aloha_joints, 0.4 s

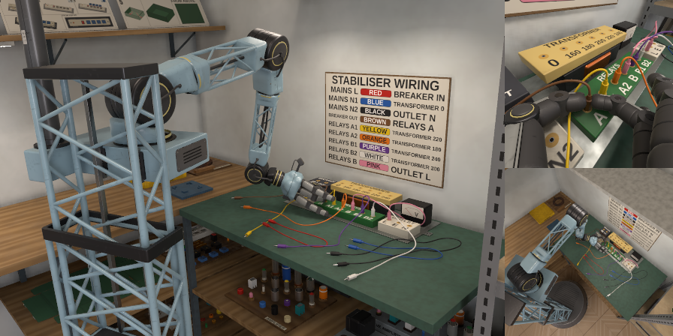R joints 17 75 15 103 62 -80 78, 703 -276 890, 28 -88 -37, -95 -32 4, 4, tips 0 -15 157, 30 95 176, 0 12 159, -30 94 176. Torso joints 706. Camera -857 -792 1505, 85 45 -29, 45 -89 -5
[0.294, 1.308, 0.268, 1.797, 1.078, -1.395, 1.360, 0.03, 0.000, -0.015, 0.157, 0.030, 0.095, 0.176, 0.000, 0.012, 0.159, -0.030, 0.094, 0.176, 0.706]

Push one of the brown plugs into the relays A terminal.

[0.294, 1.307, 0.268, 1.798, 1.077, -1.395, 1.361, 0.10, 0.000, -0.024, 0.159, 0.030, 0.118, 0.163, 0.000, 0.022, 0.160, -0.030, 0.119, 0.161, 0.707]
